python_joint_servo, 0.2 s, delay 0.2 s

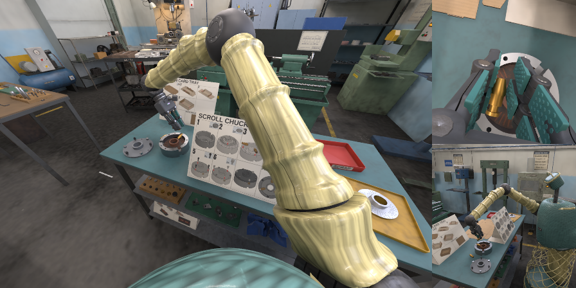R joints 126 1 31 70 -34 -94 -10, 809 -70 136, -38 -36 -85, -69 73 0, 19. Torso joints 556. Base. Head -20 40. Camera 130 -30 554, 72 -27 -64, -35 -94 0
arm.servo_j([2.191, 0.010, 0.536, 1.214, -0.596, -1.646, -0.175])
arm.gripper.move(0.019)
torso.move(0.556)
base.move(0.000, 0.000, 0.000)
head.move(-0.356, 0.699)

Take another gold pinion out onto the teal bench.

arm.servo_j([2.131, 0.134, 0.427, 1.150, -0.372, -1.666, 0.187])
arm.gripper.move(0.011)
